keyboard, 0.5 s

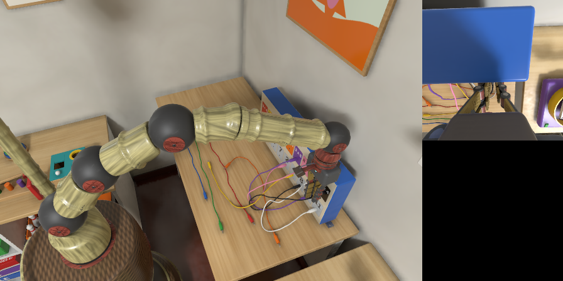R 292 826 518, 2 100 1, 33 0 -94, 11. Camera 989, -4 72 69, 100 6 0

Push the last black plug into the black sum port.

> d5 w2 l1 x11
